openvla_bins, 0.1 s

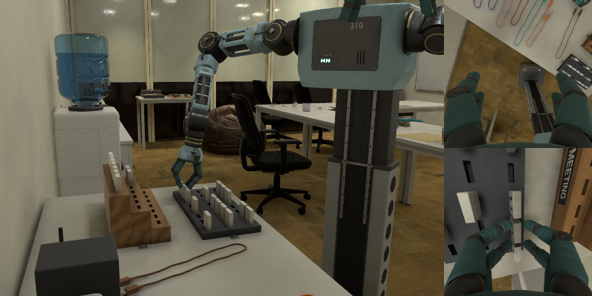R -130 122 1358, -22 97 13, -92 -16 -36, 17, tips 19 -17 131, 19 17 131, -19 17 131, -19 -17 131. L 280 -232 665, 0 98 21, -77 -13 62, 112, tips 19 66 131, 19 -66 131, -19 -66 131, -19 66 131. Base. Camera 468, 1 -98 -20

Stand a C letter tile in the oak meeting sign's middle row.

128 129 129 128 128 128 19 128 129 128 128 128 128 128 128 128 128 128 128 128 128 128 128 128 128 255 128 128 128 128 128 128 128 128 128 128 128 128 128 128 128
